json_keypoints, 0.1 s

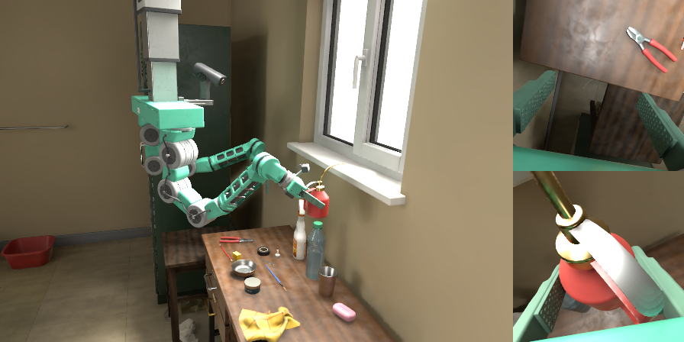R 402 -660 402, 76 -34 -56, -41 -91 0, 75. L 478 -29 224, -4 -21 -98, -99 15 1, 104. Base. Camera -392 -1670 875, 45 85 -28, 89 -46 3
{"right": {"points": [311.1, -618.6, 468.4, 421.6, -616.4, 401.6, 382.3, -703.3, 401.8]}, "left": {"points": [483.0, -4.0, 340.9, 416.6, -19.4, 224.3, 539.1, -38.2, 222.9]}, "base": [0.0, 0.0, 0.000]}

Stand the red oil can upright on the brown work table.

{"right": {"points": [306.0, -616.0, 411.4, 414.2, -625.5, 344.6, 373.4, -701.3, 344.8]}, "left": {"points": [483.0, -4.2, 340.9, 416.8, -19.7, 224.3, 539.3, -38.6, 223.0]}, "base": [-0.2, 0.0, 0.000]}
